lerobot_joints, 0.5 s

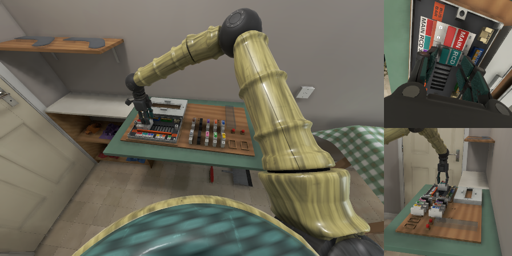R joints 118 6 53 88 -57 -62 -5, 759 127 105, 0 -1 -100, 94 -35 1, 52. Torso joints 598. Base. Head -12 46. Camera 129 -16 627, 68 -14 -72, -21 -98 0
{"j1.pos": 117.7, "j2.pos": 5.8, "j3.pos": 53.0, "j4.pos": 87.7, "j5.pos": -57.3, "j6.pos": -61.9, "j7.pos": -5.3, "grip.pos": 46, "t1.pos": 597.9, "forward.pos": 0.0, "left.pos": 0.0, "turn_left.pos": 0.0, "pan.pos": -12.0, "tilt.pos": 46.0}

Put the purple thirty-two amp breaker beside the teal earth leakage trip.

{"j1.pos": 121.9, "j2.pos": 13.0, "j3.pos": 50.3, "j4.pos": 95.6, "j5.pos": -58.4, "j6.pos": -64.1, "j7.pos": -6.7, "grip.pos": 52, "t1.pos": 597.9, "forward.pos": 0.1, "left.pos": 0.0, "turn_left.pos": 0.0, "pan.pos": -12.0, "tilt.pos": 46.0}
